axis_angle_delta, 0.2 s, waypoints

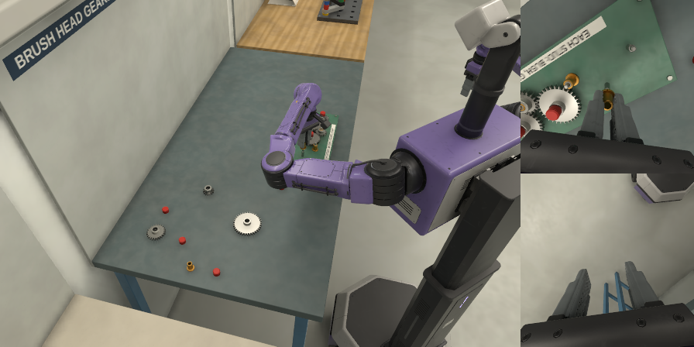R 362 -491 181, 0 0 -100, -9 100 0, 50. L 522 166 85, 0 0 -100, -8 100 0, 15. Base. Camera -385 858 1063, 62 -34 -71, -50 -87 -1

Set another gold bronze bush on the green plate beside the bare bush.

right position: 0.0 0.0 0.0
left position: -0.1 0.0 -0.5; gripper: 0.0
base: 0.0 0.0 0.0
